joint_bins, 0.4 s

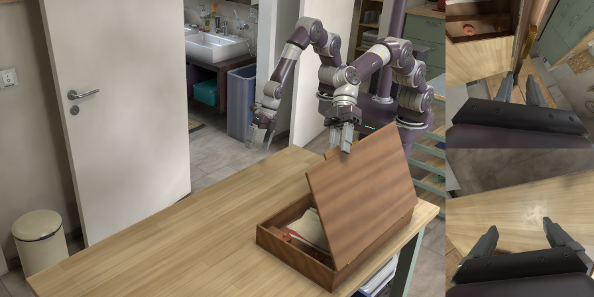R joints -1 27 21 96 2 14 -91, 549 -180 138, 38 1 -92, -92 0 -38, 94. L joints -1 41 0 63 -40 41 15, 709 269 357, 63 40 -66, -3 87 50, 29. Torso joints 775. Base. Camera 1702 842 953, -61 -64 -47, -73 69 0

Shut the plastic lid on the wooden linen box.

128 128 128 128 128 128 128 255 109 132 136 131 107 130 140 79 128 128 128 128
